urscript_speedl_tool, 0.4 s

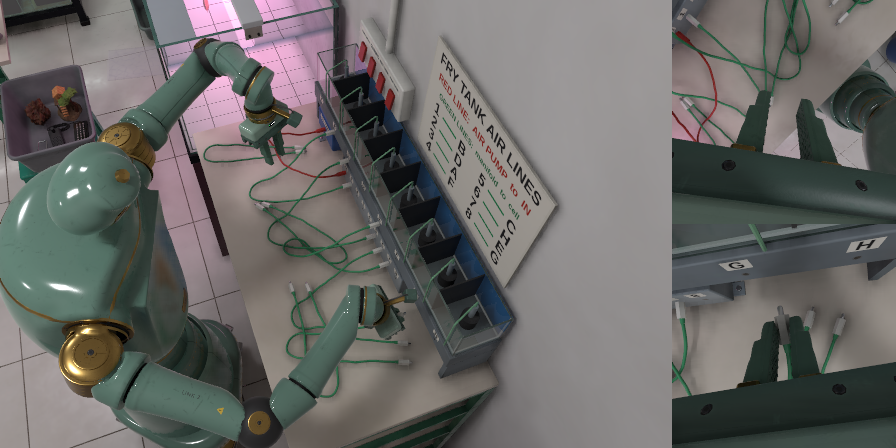R 157 1212 502, 45 86 25, 44 2 -90, 12. L -127 1029 824, 14 98 -12, -65 0 -76, 26. Base. Camera 1351, 1 85 53, 100 -2 0

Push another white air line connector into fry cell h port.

speedl(in_tool([0.008, 0.148, 0.018, -0.08, 0.00, 0.16]), a=5) # right
rq_move(254) # right
speedl(in_tool([0.000, 0.000, 0.000, 0.00, 0.00, 0.00]), a=5) # left
rq_move(194) # left
set_base([0.000, 0.000, 0.000])
